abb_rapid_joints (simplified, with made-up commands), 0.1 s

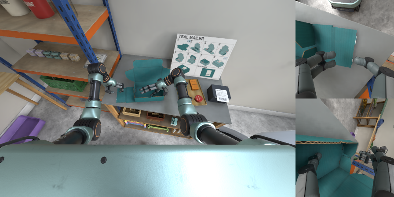R joints 28 -6 64 50 -100 -105, 517 0 74, -19 80 -57, -31 50 81, 125, tips 0 -68 147, 12 74 146, -12 74 147. L joints 24 6 83 20 -106 -80, 541 225 52, 2 -23 -97, -11 97 -23, 40, tips 0 30 130, 12 -27 130, -12 -27 131. Torso joints 703. Base. Head 0 60. Camera 115 0 688, 50 0 -87, 0 -100 0
T_ROB_R: MoveAbsJ [28.1,-6.0,63.9,49.8,-100.1,-105.0], v10, fine, tool0;
T_ROB_R: g_MoveTo 125.0;
T_ROB_R: Set_thumb [0.0,-68.4,147.3];
T_ROB_R: Set_index [11.5,73.8,146.4];
T_ROB_R: Set_middle [-11.5,73.6,147.0];
T_ROB_L: MoveAbsJ [23.9,6.1,83.4,19.6,-105.8,-80.4], v10, fine, tool0;
T_ROB_L: g_MoveTo 40.4;
T_ROB_L: Set_thumb [0.0,30.2,129.9];
T_ROB_L: Set_index [11.5,-27.2,130.4];
T_ROB_L: Set_middle [-11.5,-27.5,130.6];
Set_torso [702.8];
Set_base [0.0,0.0,0.0];
Set_head [0.1,60.0];

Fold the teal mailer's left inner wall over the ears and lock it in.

T_ROB_R: MoveAbsJ [28.7,-5.7,59.9,51.5,-98.8,-107.2], v200, fine, tool0;
T_ROB_R: g_MoveTo 126.1;
T_ROB_R: Set_thumb [0.0,-93.9,134.8];
T_ROB_R: Set_index [11.5,73.3,146.9];
T_ROB_R: Set_middle [-11.5,73.6,147.1];
T_ROB_L: MoveAbsJ [24.1,6.4,82.0,19.8,-104.7,-80.7], v60, fine, tool0;
T_ROB_L: g_MoveTo 39.5;
T_ROB_L: Set_thumb [0.0,28.9,129.8];
T_ROB_L: Set_index [11.5,-28.6,130.4];
T_ROB_L: Set_middle [-11.5,-27.1,130.6];
Set_torso [701.7];
Set_base [0.1,-0.1,0.0];
